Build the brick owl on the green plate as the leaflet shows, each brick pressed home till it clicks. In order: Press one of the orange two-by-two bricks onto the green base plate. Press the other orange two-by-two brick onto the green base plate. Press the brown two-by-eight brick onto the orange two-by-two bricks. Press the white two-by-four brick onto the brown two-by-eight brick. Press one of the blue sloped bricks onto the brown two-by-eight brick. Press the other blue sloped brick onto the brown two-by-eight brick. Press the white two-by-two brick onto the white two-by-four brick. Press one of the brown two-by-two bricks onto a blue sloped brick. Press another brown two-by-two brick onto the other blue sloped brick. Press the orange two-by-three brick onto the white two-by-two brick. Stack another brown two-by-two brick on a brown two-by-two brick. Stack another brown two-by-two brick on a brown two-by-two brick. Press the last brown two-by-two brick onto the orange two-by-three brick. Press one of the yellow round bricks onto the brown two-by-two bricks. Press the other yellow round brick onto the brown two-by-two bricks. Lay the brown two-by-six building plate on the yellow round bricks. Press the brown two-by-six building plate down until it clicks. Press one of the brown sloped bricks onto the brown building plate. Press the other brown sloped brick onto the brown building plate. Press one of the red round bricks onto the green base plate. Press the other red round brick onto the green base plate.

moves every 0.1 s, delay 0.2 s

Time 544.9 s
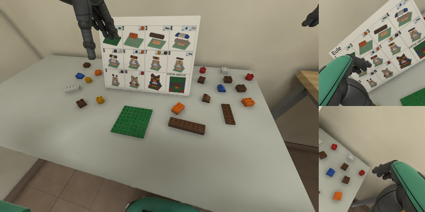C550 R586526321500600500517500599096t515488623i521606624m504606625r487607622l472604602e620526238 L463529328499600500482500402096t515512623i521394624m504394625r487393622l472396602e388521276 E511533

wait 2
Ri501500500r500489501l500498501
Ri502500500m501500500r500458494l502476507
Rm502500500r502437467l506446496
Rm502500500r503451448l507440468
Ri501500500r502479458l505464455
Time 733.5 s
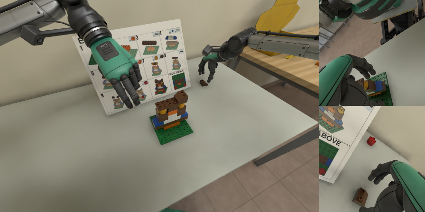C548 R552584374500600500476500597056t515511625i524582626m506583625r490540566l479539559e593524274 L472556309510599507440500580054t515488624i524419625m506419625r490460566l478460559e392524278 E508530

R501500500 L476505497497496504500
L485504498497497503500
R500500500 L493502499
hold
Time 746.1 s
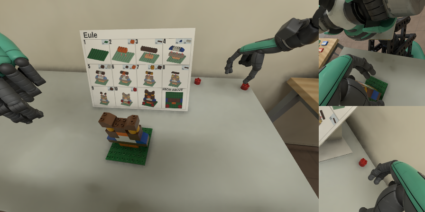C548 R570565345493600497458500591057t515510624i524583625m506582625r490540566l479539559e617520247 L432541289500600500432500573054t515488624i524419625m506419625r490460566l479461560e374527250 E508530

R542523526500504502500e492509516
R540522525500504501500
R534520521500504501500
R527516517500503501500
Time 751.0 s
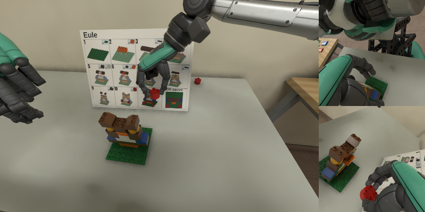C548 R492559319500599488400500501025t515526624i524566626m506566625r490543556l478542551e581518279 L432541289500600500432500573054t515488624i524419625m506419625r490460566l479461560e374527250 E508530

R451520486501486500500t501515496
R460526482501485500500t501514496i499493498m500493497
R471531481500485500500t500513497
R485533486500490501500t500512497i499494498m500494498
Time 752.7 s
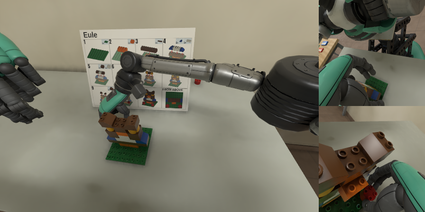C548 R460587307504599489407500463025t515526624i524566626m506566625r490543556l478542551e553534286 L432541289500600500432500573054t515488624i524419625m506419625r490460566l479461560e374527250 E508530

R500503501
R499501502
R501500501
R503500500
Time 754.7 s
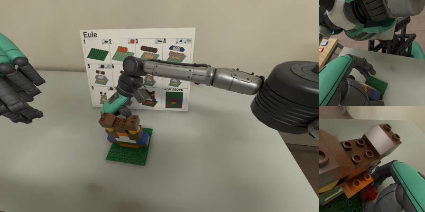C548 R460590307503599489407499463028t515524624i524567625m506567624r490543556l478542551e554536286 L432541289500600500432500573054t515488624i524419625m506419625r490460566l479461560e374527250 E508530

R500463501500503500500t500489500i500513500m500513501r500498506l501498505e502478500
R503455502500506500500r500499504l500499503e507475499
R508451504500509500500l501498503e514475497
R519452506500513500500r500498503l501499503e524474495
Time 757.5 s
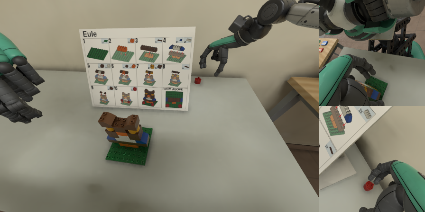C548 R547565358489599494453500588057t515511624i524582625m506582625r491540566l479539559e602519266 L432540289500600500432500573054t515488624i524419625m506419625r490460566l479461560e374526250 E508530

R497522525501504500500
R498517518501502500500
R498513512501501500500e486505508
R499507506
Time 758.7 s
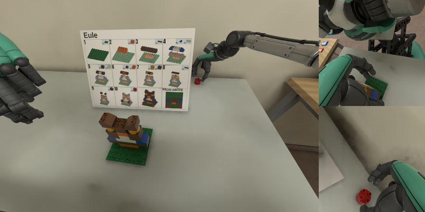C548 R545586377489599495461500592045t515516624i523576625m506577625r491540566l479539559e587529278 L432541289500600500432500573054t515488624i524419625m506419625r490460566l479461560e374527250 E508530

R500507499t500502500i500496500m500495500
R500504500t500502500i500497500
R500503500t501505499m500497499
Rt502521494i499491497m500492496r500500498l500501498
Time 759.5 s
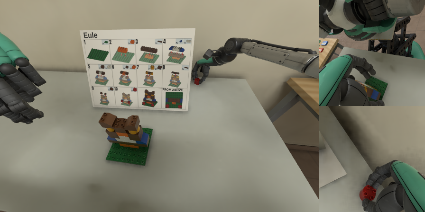C548 R545591377489599495460500591024t515527624i524566625m506566624r491540563l479539557e586532278 L432541289500600500432500573054t515488624i524419625m506419625r490460566l479461560e374527250 E508530

R500489494t502520494l500500498
R502483488t502518494i498490497m500492497r499500497l500500498
R503480480500499500500t502516495i499491497m500493497l500501498
R504477472500497500500i499491498m500493498r500501498l500501498e526483482
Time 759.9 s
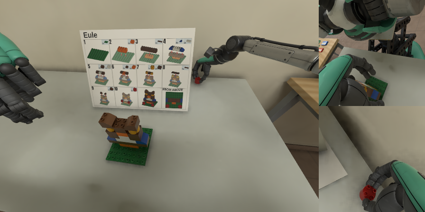C548 R545588375489599495460500591024t515527624i524566625m506566625r491540560l479539555e588531277 L432541289500600500432500573054t515488624i524419625m506419625r490460566l479461560e374527249 E508530

R504474465499496500500t502519494i499490497m500492497r500501498l500501498e529482476
R506471460499493500500t502524492i498487496m500489496e530485473
R507469457500490500500t502527490i498485495m500487495r500501499l500501499e529488471
R504469455499487500500e525491472
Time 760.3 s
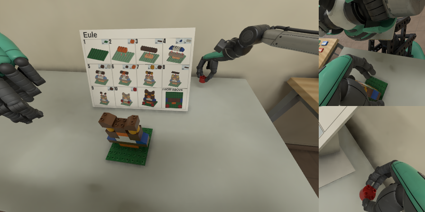C548 R547578362490599495456500590024t515527623i524567625m506566625r490541557l478541552e599524269 L432541289500600500432500573054t515488624i524419625m506419625r490460566l479461560e374527250 E508530

R499469455499485501500t503529490i497484496m500486495r500502499l500501499e521492473
R489474455499485500500t503528490i497484495e516495478
R478478457499487500500e510495485
R468485460499488500500t503523492i498487496m500489496
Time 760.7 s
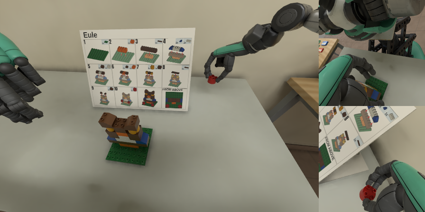C548 R548566346490599494442500581024t515527624i524566625m506566625r490542556l478542551e610520257 L432541289500600500432500573054t515488624i524419625m506419625r490460566l479461560e374527250 E508530

R461491465499489500500t502520494i498489497m500491497
R455500472499488500500t502517495i499490497m500492497
R451507480499486501500t501515496i499491497m500493497e486497518
R449516489499485501500t501512497i499493498m500495498
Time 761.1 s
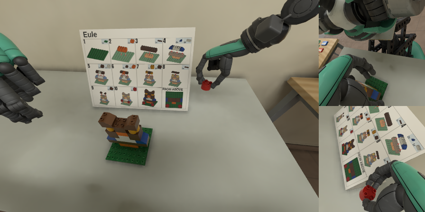C548 R533559327492599492427500568024t515527624i524566625m506566625r490543556l478542551e613518253 L432541289500600500432500573054t515488624i524419625m506419625r490460566l479461560e374527250 E508530

R450521495500484500500t501511498
R451526499500484500500t502513497
R453527500500483501500t502518495i498491498m500492498e469512530
R454527495500482501500t502521494i498490497m500491497e468513527
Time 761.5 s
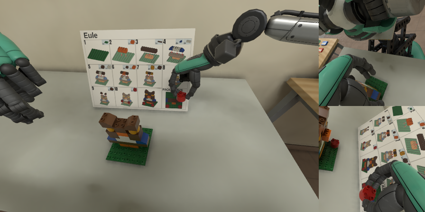C548 R512567323495599490413501550025t515526624i524566625m506566625r490543556l478542551e604519263 L432541289500600500432500573054t515488624i524419625m506419625r490460566l479461560e374527250 E508530

R456527489501483500500t502522493i498488497m500490497e469515523
R462523479501484500500e476513516
R469519471500486501500t502521494i498489497m500491497e484509510
R478513469500489501500t502516495i498491497m500493497
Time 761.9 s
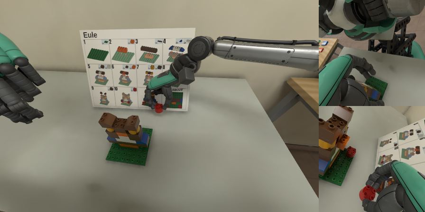C548 R493579319497599488404501526024t515527624i524566625m506566625r490543556l478542551e591524275 L432541289500600500432500573054t515488624i524419625m506419625r490460566l479461560e374527250 E508530

R486510471500493500500t502512497i499493498m500495498
R492507477500495500500t502511497
R496506484t501512497
R498503493t501513497
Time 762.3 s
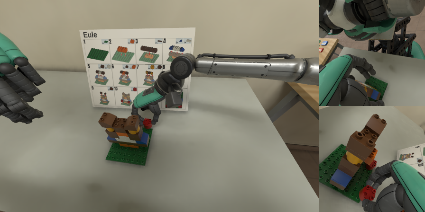C548 R484584306499599488401500512025t515526624i524566625m506566625r490543556l478542551e586527278 L432541289500600500432500573054t515488624i524419625m506419625r490460566l479461560e374527250 E508530

Rt501514497i498492498m500494498
hold
Rt501515496
R501500499
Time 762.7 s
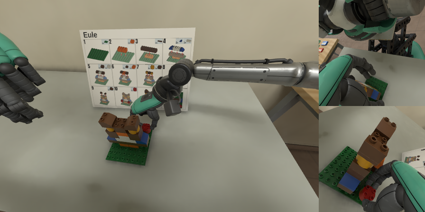C548 R484586304499599488401500511025t515526624i524566625m506566625r490543556l478542551e586528278 L432541289500600500432500573054t515488624i524419625m506419625r490460566l479461560e374527250 E508530

R501502499502499501500t501514497m500495498
R502504499503499501500
R502504498502499500500
R500504499
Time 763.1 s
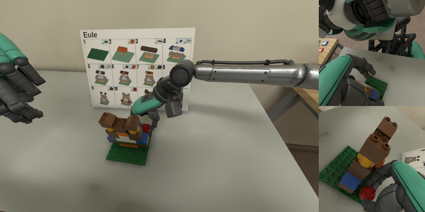C548 R484586304498599490400499510025t515526624i524566625m506566625r490543556l478542551e586528278 L432541289500600500432500573054t515488624i524419625m506419625r490460566l479461560e374527250 E508530

R499502501t501512497i499493498
R499501502
R501500501m500496499
R503500499
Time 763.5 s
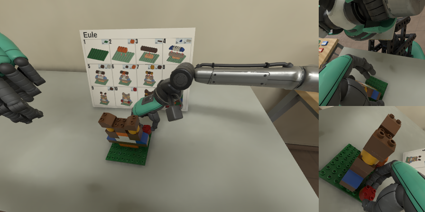C548 R484588304498600491400499509025t515526624i524566625m506566625r490543556l478542551e587529278 L432541289500600500432500573054t515488624i524419625m506419625r490460566l479461560e374527250 E508530

R502500498
R499501497m500495498
R499506499
R499510500t501513497
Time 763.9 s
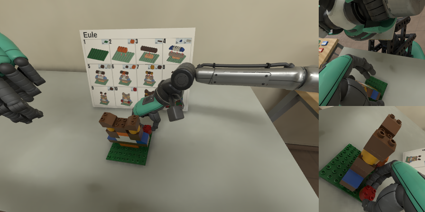C548 R485588304498600491400499509025t515526624i524566625m506566625r490543556l478542551e587529277 L432541289500600500432500573054t515488624i524419625m506419625r490460566l479461560e374527250 E508530

R500510500t501516496i499491498m500494499
Rt502521494i498489497m500492498
Rt502524492m500492497
Rt502523493
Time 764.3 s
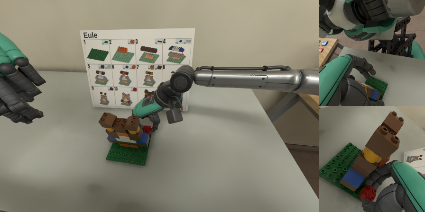C548 R484589304498600491400499509024t515526624i524565625m506565625r490543556l478542551e587530278 L432541289500600500432500573054t515488624i524419625m506419625r490460566l479461560e374527250 E508530

Rt501517496i499492498m500494499
R500502500t500505499i500497499m500498500e500497500
R500500500t500499500i500501500m500501500e499496500
R500499500t500499500i500501500
R500498500t500499500i500502500m500502500
R500492500t500498500i500502500m500502500
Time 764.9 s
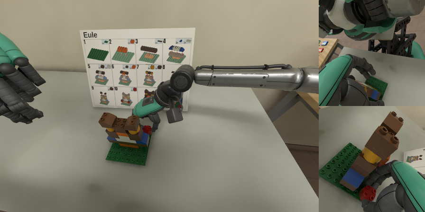C548 R484589304498600491400499509026t515525624i524566625m506566625r490543556l478542551e587529278 L432541289500600500432500573054t515488624i524419625m506419625r490460566l479461560e374527250 E508530

R500483500t500495500i500506500m500507500r500499501l500499501
R500472500t500489500i500511500m500512500r500497503
R500462500t500489500i500513500m500513500r500498506l501498505e501483498
R501454501i500510500r500499504l501499504e501479497
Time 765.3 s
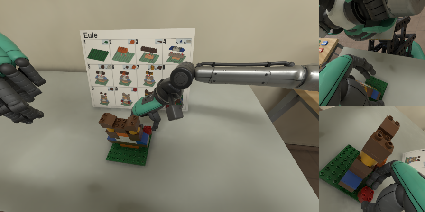C548 R484586304498600491400499509033t515522624i524570625m506570625r490542556l478542551e587528278 L432541289500600500432500573054t515488624i524419625m506419625r490460566l479461560e374527250 E508530

R501449502r500500503l501499506e499479497
R501446505i500501500r500500502e498480497
R501447508r500500502l500499503e494482499
R503456518r500500502e491486501
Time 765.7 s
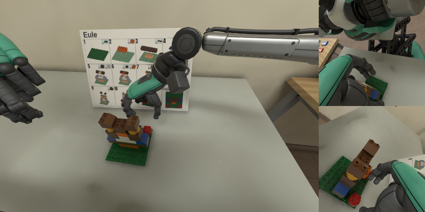C548 R485567304498600491400499509056t515511624i524583625m507582625r490540561l479540556e587520276 L432541289500600500432500573054t515488624i524419625m506419625r490460566l479461560e374527250 E508530

R505467528r500500502l500500501e488490503
R505486531r500500502
R503502528
R502511520
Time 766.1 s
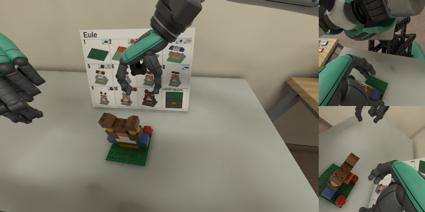C548 R486548312498600491400499509057t515511624i524583625m506583625r491540564l479539559e584513277 L432541289500600500432500573054t515488624i524419625m506419625r490460566l479461560e374527250 E508530

R501511511
R500507505
R500503501
hold
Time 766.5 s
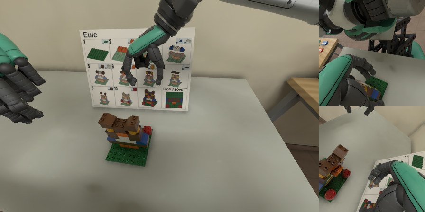C548 R487550320498600490400499509057t515511624i524583625m506583625r491540565l479539560e580516279 L432541289500600500432500573054t515488624i524419625m506419625r490460566l479461560e374527249 E508530

hold
hold
hold
hold
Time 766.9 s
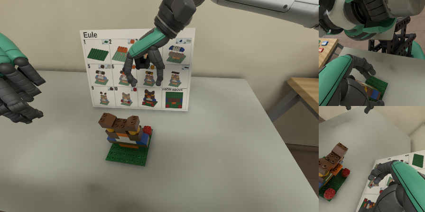C548 R487552321498600490400499509057t515511624i524583625m506583625r491540565l479539560e580516279 L432541289500600500432500573054t515488624i524419625m506419625r490460566l479461560e374527250 E508530

hold
hold
hold
hold
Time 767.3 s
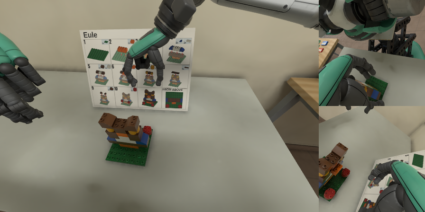C548 R487552321498600491400499509057t515511624i524583625m506583625r491540565l479539560e580516279 L432541289500600500432500573054t515488624i524419625m506419625r490460566l479461560e374527250 E508530

hold
hold
hold
hold
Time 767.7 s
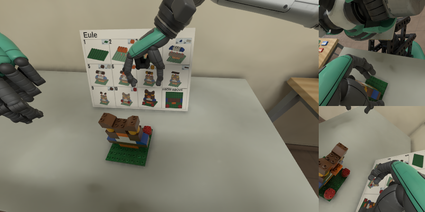C548 R487552321498600491400499509057t515511624i524583625m506583625r491540565l479539560e580516279 L432541289500600500432500573054t515488624i524419625m506419625r490460566l479461560e374527250 E508530

done
